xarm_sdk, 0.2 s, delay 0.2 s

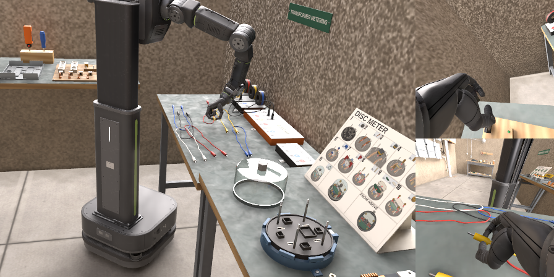R 97 -412 39, -47 -25 -85, -46 89 0, 3, tips 15 27 90, 16 47 92, 5 37 54, -8 34 49, -18 34 45. L 394 346 350, 0 0 -100, -99 17 0, 11, tips 15 -23 91, 14 -56 92, 5 -37 63, -9 -34 55, -18 -33 50. Base. Camera -1530 -1152 731, 83 39 -40, 46 -89 8
right.set_servo_cartesian([97.1, -412.0, 38.5, -179.8, -31.8, -152.7])
right.set_gripper_position(28)
right.move_thumb(14.5, 27.2, 90.3)
right.move_index(15.8, 47.4, 91.5)
right.move_middle(5.4, 37.5, 54.3)
right.move_ring(-8.0, 34.2, 49.0)
right.move_little(-17.8, 33.7, 44.6)
left.set_servo_cartesian([393.5, 346.0, 350.1, -179.9, 0.0, -99.9])
left.set_gripper_position(117)
left.move_thumb(14.7, -23.0, 90.7)
left.move_index(14.3, -56.5, 91.7)
left.move_middle(5.4, -36.9, 62.5)
left.move_ring(-8.5, -34.0, 55.5)
left.move_little(-18.3, -32.9, 50.0)
base.move(0.0, 0.0, 0.0)

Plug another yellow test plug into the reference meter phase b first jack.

right.set_servo_cartesian([107.0, -421.5, 48.2, -180.2, -26.9, -156.7])
right.set_gripper_position(0)
right.move_thumb(15.5, 35.2, 87.3)
right.move_index(16.8, 40.4, 88.0)
right.move_middle(5.4, 37.7, 54.3)
right.move_ring(-9.0, 35.2, 48.5)
right.move_little(-17.9, 34.7, 44.1)
left.set_servo_cartesian([393.8, 345.8, 350.0, -179.9, 0.0, -99.9])
left.set_gripper_position(116)
left.move_index(14.5, -56.1, 91.3)
left.move_middle(5.4, -36.4, 61.9)
left.move_ring(-8.6, -34.2, 54.8)
left.move_little(-18.2, -32.9, 50.1)
base.move(0.0, -0.1, 0.0)
